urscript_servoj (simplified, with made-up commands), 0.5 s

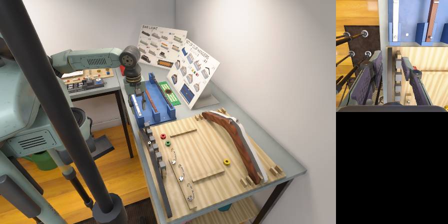R joints -106 111 64 130 58 96 62, 489 178 149, 0 1 -100, 100 -4 0, 38. Torso joints 602. Base. Camera 376 -520 681, 27 73 -63, 93 -37 -3
servoj([-1.8509, 1.9317, 1.1150, 2.2607, 1.0137, 1.6692, 1.0906])
rq_move(175)
set_torso([0.602])
set_base([0.000, 0.000, 0.0000])

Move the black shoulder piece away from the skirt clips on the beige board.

servoj([-1.5974, 1.9503, 0.9627, 2.3646, 0.8738, 1.6818, 0.6847])
